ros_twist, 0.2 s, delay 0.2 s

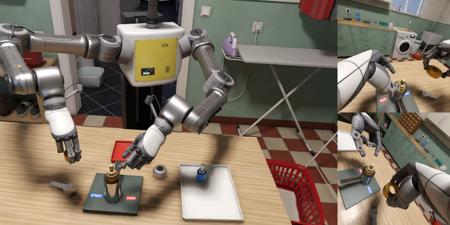R 617 -456 203, -1 0 -100, 99 13 -1, 42, tips 14 21 134, 26 79 135, 7 79 135, -11 47 60. L 687 -309 191, -29 -64 -71, -91 42 0, 20, tips 14 -25 134, 16 -76 136, 7 -47 80, -11 -43 71. Base. Camera 1333 -454 773, -78 35 -52, 37 93 6

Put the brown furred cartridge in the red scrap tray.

right_twist: {linear: {x: 0.000, y: 0.000, z: 0.000}, angular: {x: 0.00, y: 0.00, z: 0.00}}
right_gripper: {position: 0.027}
right_thumb: {thumb_x: 0.000, thumb_y: 0.000, thumb_z: 0.000}
right_index: {index_x: 0.000, index_y: 0.000, index_z: 0.000}
right_middle: {middle_x: 0.000, middle_y: 0.000, middle_z: 0.000}
right_ring: {ring_x: 0.000, ring_y: 0.000, ring_z: 0.000}
left_twist: {linear: {x: -0.010, y: -0.028, z: -0.027}, angular: {x: 0.00, y: 0.00, z: 0.00}}
left_gripper: {position: 0.012}
left_thumb: {thumb_x: 0.004, thumb_y: -0.031, thumb_z: 0.002}
left_index: {index_x: 0.001, index_y: 0.031, index_z: 0.000}
left_middle: {middle_x: 0.000, middle_y: 0.000, middle_z: 0.000}
left_ring: {ring_x: 0.000, ring_y: 0.000, ring_z: 0.000}
cmd_vel: {linear: {x: 0.000, y: 0.000}, angular: {z: 0.00}}
